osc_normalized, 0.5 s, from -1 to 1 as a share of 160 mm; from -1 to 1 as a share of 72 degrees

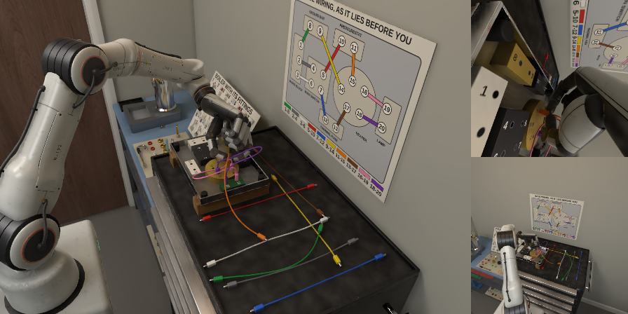R 574 121 85, -40 -69 -60, 86 -51 0, 0, tips 22 56 153, 28 79 156, 9 63 89, -14 61 80, -31 59 72. Base. Camera 238 -651 740, 34 72 -60, 91 -42 0

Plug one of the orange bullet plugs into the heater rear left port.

[0.002, 0.004, 0.010, 0.000, 0.000, 0.000, 0.99, -0.009, -0.072, 0.037, -0.010, 0.064, 0.035, 0.000, 0.004, 0.030, 0.002, -0.013, 0.024, 0.002, -0.012, 0.028, 0.000, 0.001, 0.001]
